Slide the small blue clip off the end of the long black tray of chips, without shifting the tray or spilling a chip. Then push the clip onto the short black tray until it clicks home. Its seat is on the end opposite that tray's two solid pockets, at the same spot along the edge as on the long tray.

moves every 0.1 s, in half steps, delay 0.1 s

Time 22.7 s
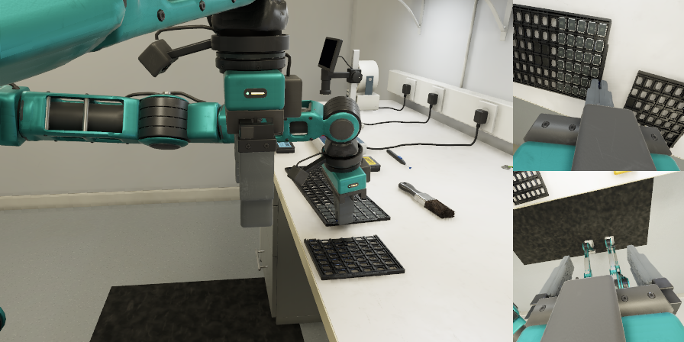C522 R498545343500600500510500401094e464502279 L541592422514596524519521404003e460542416

L500476490486500496500
L498476490484500496500
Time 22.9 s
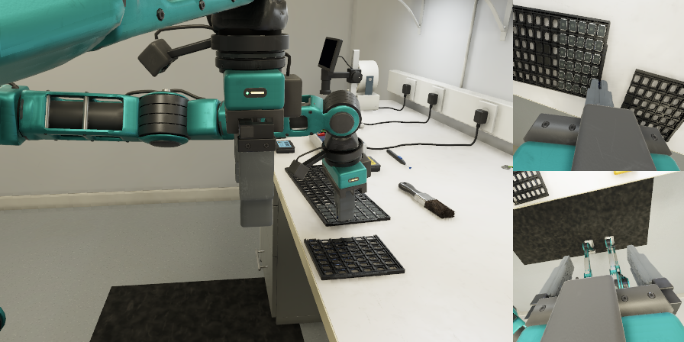C522 R498545343500600500510500401094e464502279 L541589421515597521519518403003e460541416

L495478491486500498500
L499486494490500498500
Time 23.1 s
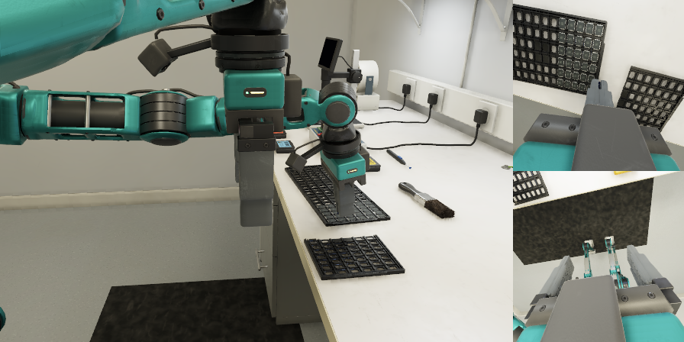C522 R498545344500600500510500401094e464502279 L540587420516598515519512403003e459541420

hold
L500500500
